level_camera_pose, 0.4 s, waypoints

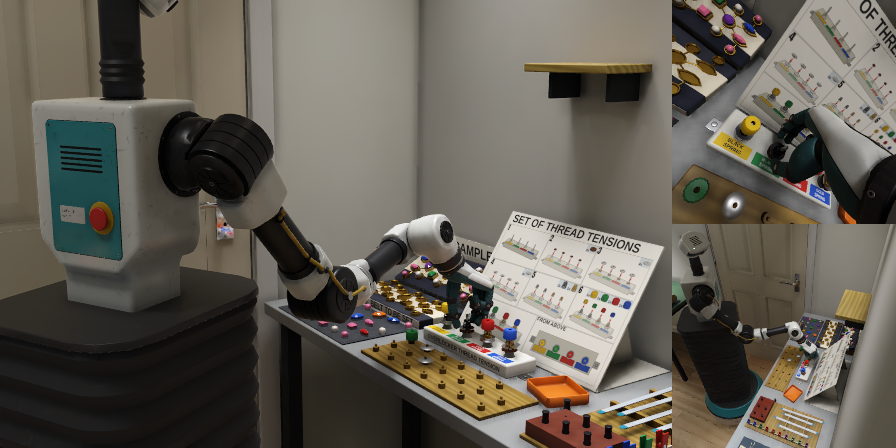R 265 552 1667, 0 100 0, 86 0 50, 33, tips 15 23 124, 24 71 125, 6 70 125, -10 40 66, -21 39 59. Base. Camera 617, 0 20 98, 100 1 0
R566638667500600500586500550033t500500500i500500500m500500500r500500500l500500500 B500500500

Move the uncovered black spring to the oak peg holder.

R566638666500600500586500550019t500507500i500491500m500491500
